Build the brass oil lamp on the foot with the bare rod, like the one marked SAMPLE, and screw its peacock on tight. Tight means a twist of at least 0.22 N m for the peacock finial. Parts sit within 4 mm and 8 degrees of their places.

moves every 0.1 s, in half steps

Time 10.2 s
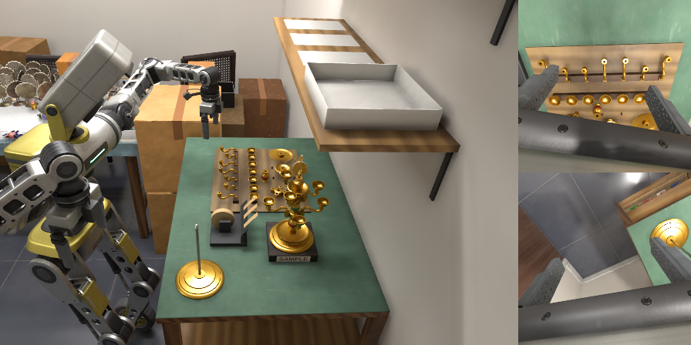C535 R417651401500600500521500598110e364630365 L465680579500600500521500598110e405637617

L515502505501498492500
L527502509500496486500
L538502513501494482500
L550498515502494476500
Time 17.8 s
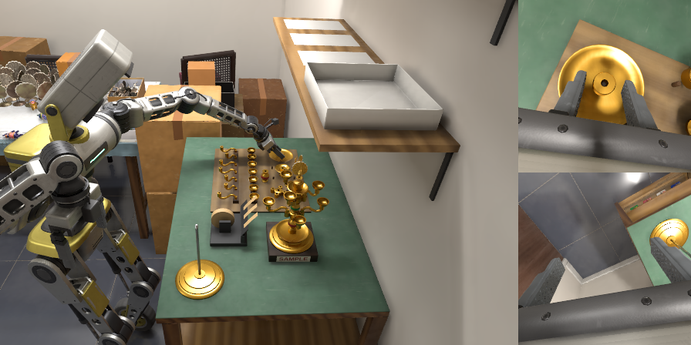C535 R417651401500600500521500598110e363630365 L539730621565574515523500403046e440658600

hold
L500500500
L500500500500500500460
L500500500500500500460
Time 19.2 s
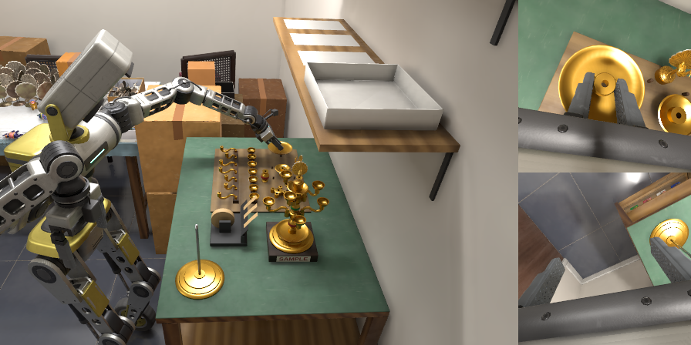C535 R417651401500600500521500598110e363629365 L536716616565575513519500402027e433650606

L463422419500524498500
L462428412498528500500
L463432407498532500500
L464436403500534500500
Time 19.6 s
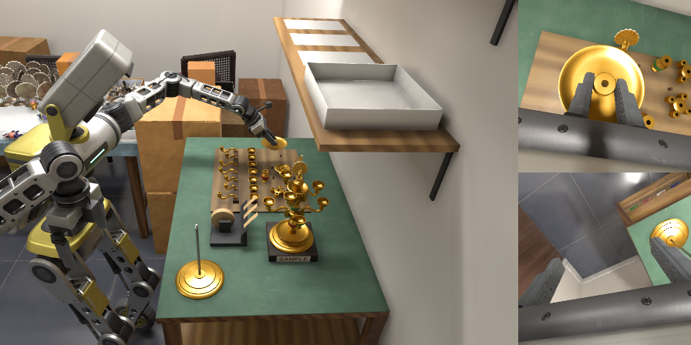C535 R417651401500600500521500598110e363629365 L528700598567574500500500400027e421648612

L464438399500534500500
L466440399500534500500
L469442395500536500500
L471444394498536500500
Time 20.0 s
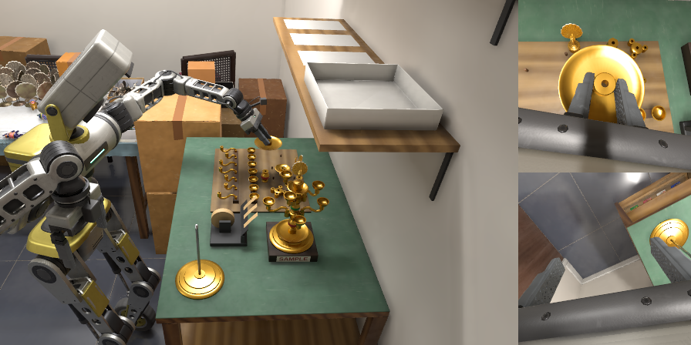C535 R417651401500600500521500598110e363629365 L521688577565575484475500403027e419647614

L472446392498536500500
L474448392500534500500
L476448390500534500500e529472483
L478450391498534500500e532466479
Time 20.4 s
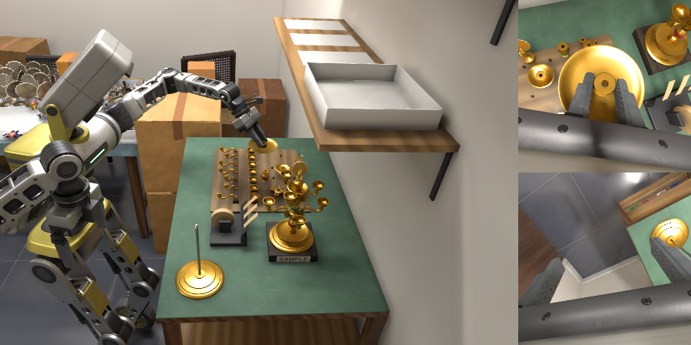C535 R417651401500600500521500598110e363629365 L515677554558575468452500412027e423643611

L480454391498534498500
L482456391500534498500
L486458390500534500500
L488458389500534500500
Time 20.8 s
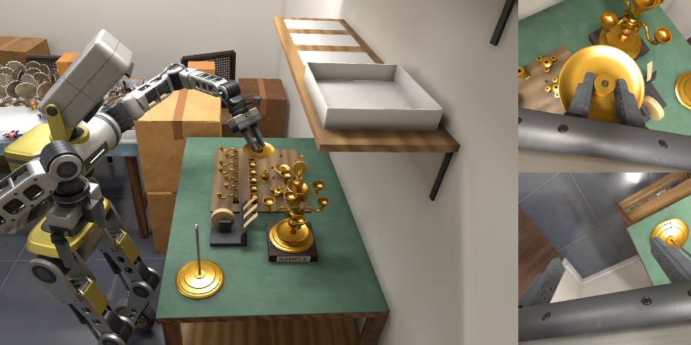C535 R417651401500600500521500598110e363630365 L511668530548574454431500428027e432636604

L488462389498532500500
L490464389498532500500e550468442
L494466390500532500500e552468434
L497466388500532498500e553476426
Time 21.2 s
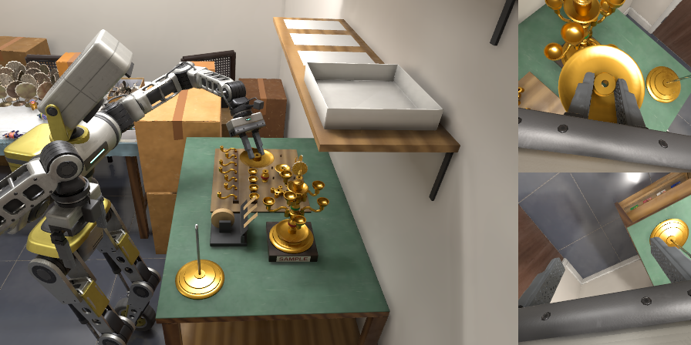C535 R417651401500600500521500598110e363629366 L509661509537574444417499444027e444630591

L499472386498532500500e552484420
L501478387498532500500e549490413
L505484387498528500500e544494406
L509492388498524498500
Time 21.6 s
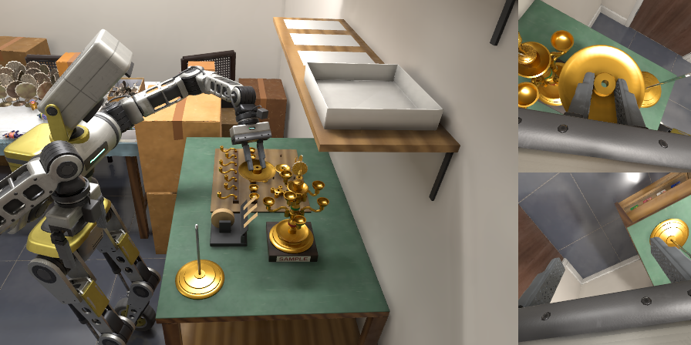C535 R417651401500600500521500598110e363630365 L509656484522574437406499465027e454627572

L511510398500516498500
L510530415500508500500
L508536451498504500500
L505532483
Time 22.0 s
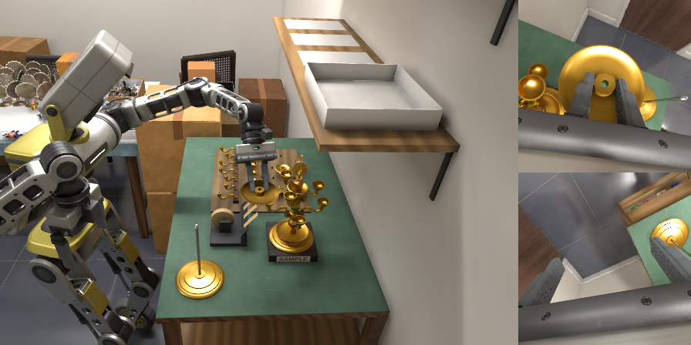C535 R417651401500600500521500598110e364630366 L511661463515574435403499476027e460630556

L502518500
hold
hold
L488498498
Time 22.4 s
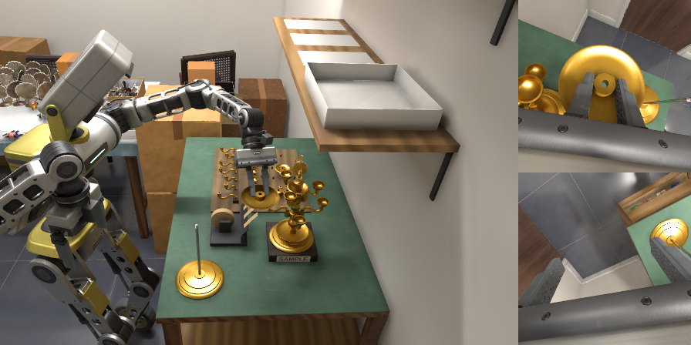C535 R417651401500600500521500598110e364630366 L511663463516574435403499476027e460631556

L473500491
L454504484
L439506478
L429508474
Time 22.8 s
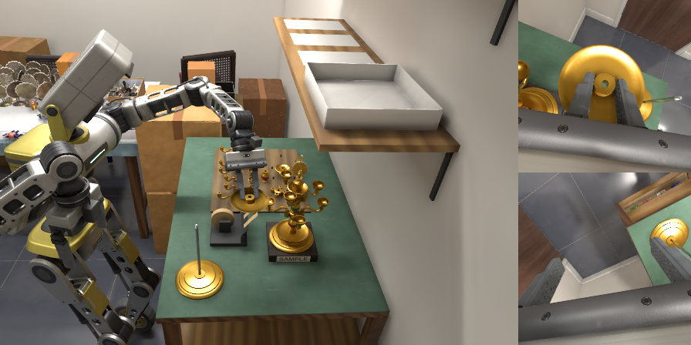C535 R417651401500600500521500598110e364630366 L502664459516574435403500476027e459629559

L427508474
L427510474e490470498
L427510474e489468494
L427512474e491472490
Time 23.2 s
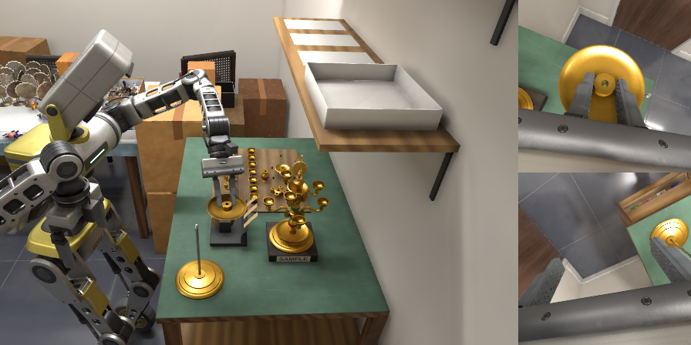C535 R417651401500600500521500598110e364630366 L487666453516574434403500476027e457624559

L429514474
L431516474
L435520477
L454520484
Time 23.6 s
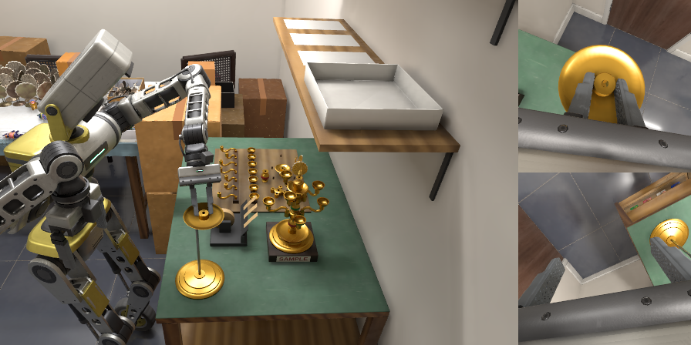C535 R417651401500600500521500598110e363629365 L474670449516574435403500476027e455618555

L475518492
L490512498
hold
hold
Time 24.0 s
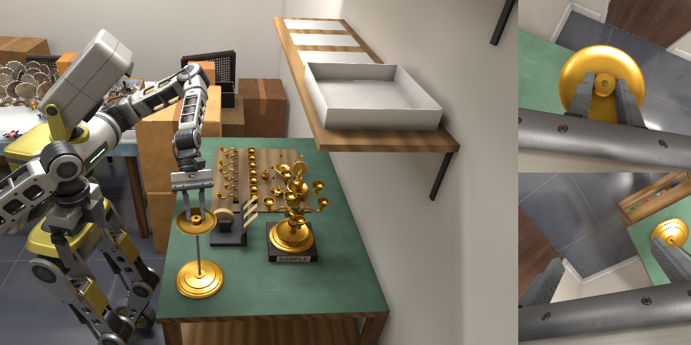C535 R417651401500600500521500598110e363629365 L469673447516574435403500476027e455618553

hold
L502500500
L502504500502500498500
L502508500
L500510500
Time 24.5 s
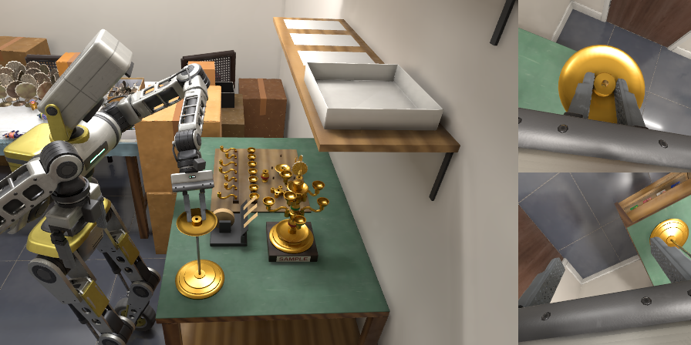C535 R417651401500600500521500598110e363629365 L469674447516575435403500476027e455618553

L500510502
L500510502
L502512502500500500500
L502512500
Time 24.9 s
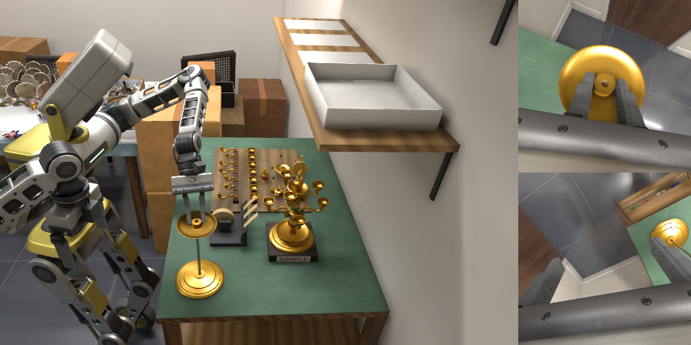C535 R417651401500600500521500598110e363629365 L469677447516574435403500476027e456619553

L502506500
hold
hold
L502512502
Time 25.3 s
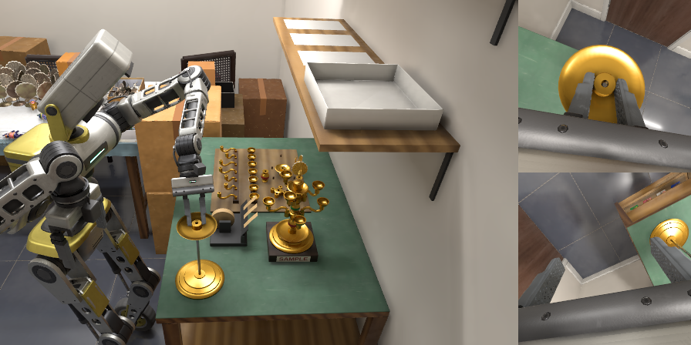C535 R417651401500600500521500598110e363629365 L469678447516574435403500476027e456619552

L502530502
L502554502
L502572500e509518481
L502580500e512526480
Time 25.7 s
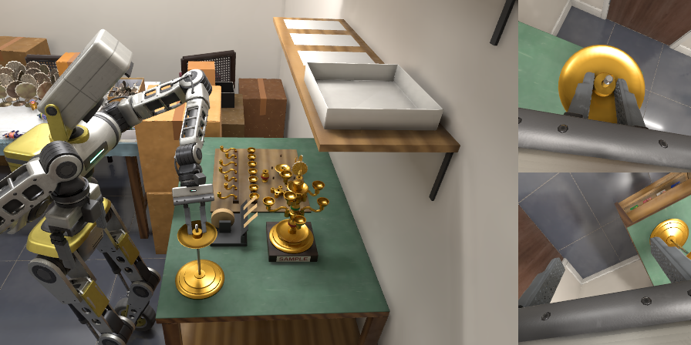C535 R417651401500600500521500598110e363629365 L469688447516574435403500477027e458622550

L504580503e515536484
L504580503e516544487
L504582503e516554487
L504582503e516562489
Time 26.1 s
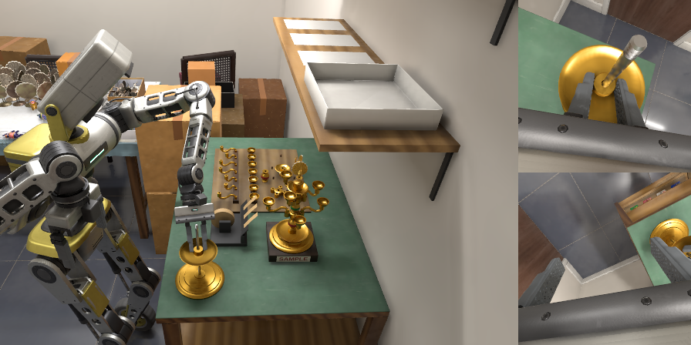C535 R417651401500600500521500598110e363630365 L469706447516574435403500477027e461632547

L504580503e515570494
L504576501e511566494
L504568503
L504548503
